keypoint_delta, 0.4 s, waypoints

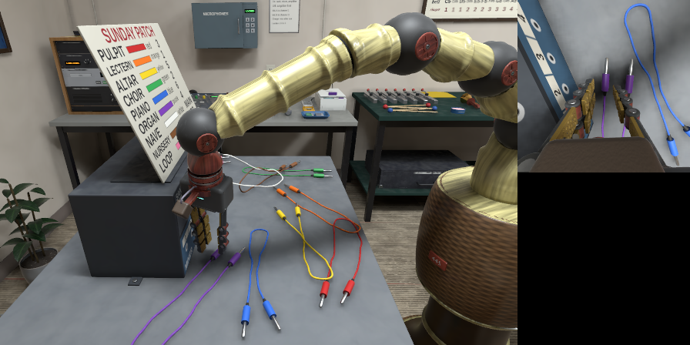R -105 445 595, -2 98 20, 92 9 -37, 32. Base. Camera 494, 0 42 91, 100 1 0

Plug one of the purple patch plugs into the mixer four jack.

R501526499500501501500501500 B500500500
